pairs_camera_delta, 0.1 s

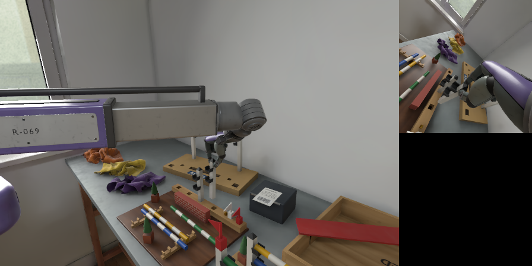R 46 95 759, -2 89 46, -62 -37 69, 0, tips 15 37 121, 16 62 122, 7 32 71, -8 28 65, -17 31 57. Base. Camera 512, -4 -95 -30

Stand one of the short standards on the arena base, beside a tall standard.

position x=+6 y=-10 z=+30 rotation rx=+0.4 ry=+8.3 rz=+2.4 thumb thumb_x=+2 thumb_y=+15 thumb_z=-6 index index_x=+2 index_y=-13 index_z=-4 middle middle_x=+0 middle_y=+0 middle_z=-1 ring ring_x=+0 ring_y=+1 ring_z=-2 little little_x=+1 little_y=+0 little_z=+1 | base forward=+0 left=+0 turn_left=+0.0
